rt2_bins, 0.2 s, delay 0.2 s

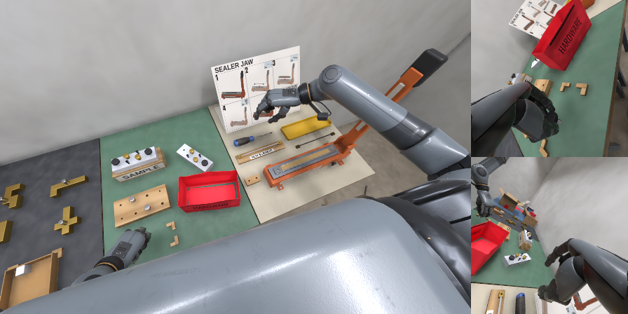R 503 -240 236, 16 37 -92, 36 84 40, 24, tips 16 19 123, 26 73 125, 6 44 75, -13 40 67. L 237 266 63, 9 19 -98, -88 48 1, 19, tips 17 -29 124, 25 -66 125, 6 -64 125, -13 -40 60. Base. Camera 114 -18 718, 48 -14 -87, -28 -96 0

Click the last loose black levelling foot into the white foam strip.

0 128 128 128 128 128 128 193 128 128 128 128 128 128 128 128 128 128 128 128 160 111 132 126 127 112 244 128 128 128 128 128 128 128 128 128 128 127 127 128 128 128
